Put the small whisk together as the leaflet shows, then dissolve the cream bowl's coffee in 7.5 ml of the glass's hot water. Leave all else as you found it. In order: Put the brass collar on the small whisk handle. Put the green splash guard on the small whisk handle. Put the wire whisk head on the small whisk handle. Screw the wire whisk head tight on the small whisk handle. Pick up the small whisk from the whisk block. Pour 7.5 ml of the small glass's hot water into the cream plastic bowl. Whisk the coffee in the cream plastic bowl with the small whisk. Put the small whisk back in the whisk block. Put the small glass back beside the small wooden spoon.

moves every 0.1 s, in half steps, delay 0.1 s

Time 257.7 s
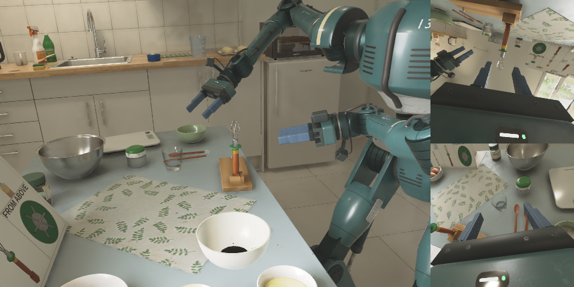C520 R484574522432557454444500583088e569502589 L538575467404520518481499402045e588552383

hold
hold
hold
hold
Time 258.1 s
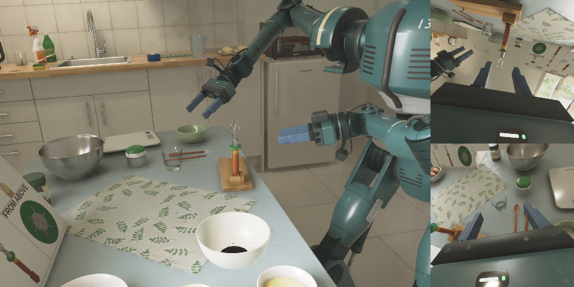C520 R484574522432557454445500583088e569502589 L538575467404520518481499402045e588552383

hold
hold
hold
hold
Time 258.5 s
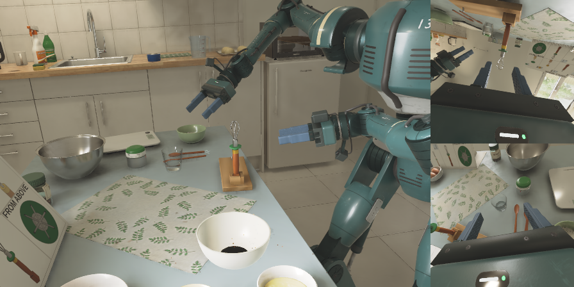C520 R484574522432557454445500583088e569502589 L538575467404520518481499402045e588552383

hold
hold
hold
hold
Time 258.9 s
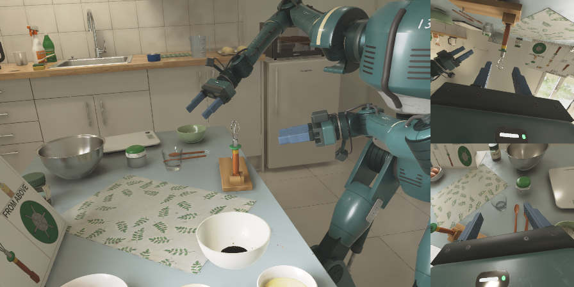C520 R484574522432557454444500583088e569502589 L538575467404520518481499402045e588552383

done
